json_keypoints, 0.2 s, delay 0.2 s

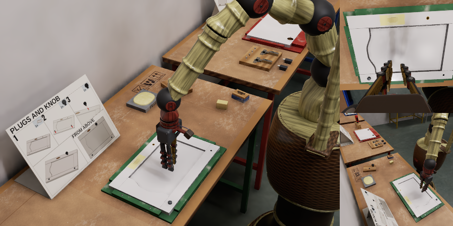R 429 412 90, -2 0 -100, 4 -100 0, 26. Base. Camera -229 1390 1189, 45 -67 -60, -83 -55 -1
{"arm": {"points": [431.3, 412.1, 210.4, 428.5, 435.1, 90.4, 430.1, 389.2, 90.4]}, "base": [0.0, 0.0, 0.000]}

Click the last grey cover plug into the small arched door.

{"arm": {"points": [485.7, 325.0, 209.6, 483.3, 347.1, 89.4, 484.9, 301.1, 89.7]}}
